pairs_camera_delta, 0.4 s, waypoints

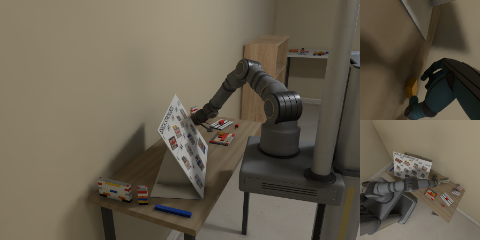R -1 74 1560, -34 46 82, -85 21 -48, 23, tips 13 15 90, 14 64 92, 5 36 62. Base. Camera 654, -3 -93 -37

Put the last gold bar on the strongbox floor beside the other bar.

position x=-4 y=+6 z=+11 rotation rx=+0.1 ry=+0.1 rz=+0.0 grip=+1 thumb thumb_x=+0 thumb_y=+0 thumb_z=+0 index index_x=+0 index_y=+0 index_z=+0 middle middle_x=+0 middle_y=+0 middle_z=-1 | base forward=+0 left=+0 turn_left=+0.0
